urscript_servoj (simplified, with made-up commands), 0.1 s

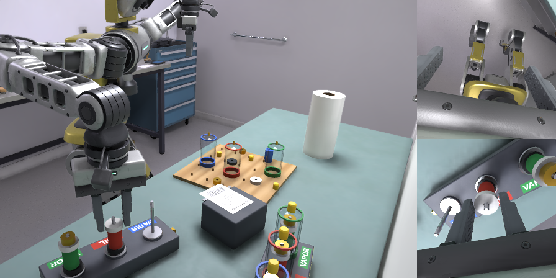R joints 76 119 -84 88 -83 84 -145, 163 -658 104, 0 0 -100, -92 -39 0, 34. L joints 125 40 -82 127 -50 97 -89, 254 115 287, 0 0 -100, 0 -100 0, 110. Torso joints 378. Base. Camera 311 -1145 476, 2 92 -39, 100 0 5
right: servoj([1.3233, 2.0770, -1.4610, 1.5299, -1.4437, 1.4677, -2.5229])
right: rq_move(177)
left: servoj([2.1866, 0.7030, -1.4300, 2.2093, -0.8658, 1.6964, -1.5534])
left: rq_move(0)
set_torso([0.378])
set_base([0.000, 0.000, 0.0000])

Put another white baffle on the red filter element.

right: servoj([1.3235, 2.0768, -1.4629, 1.5304, -1.4438, 1.4662, -2.5224])
right: rq_move(165)
set_base([0.000, 0.000, 0.0004])
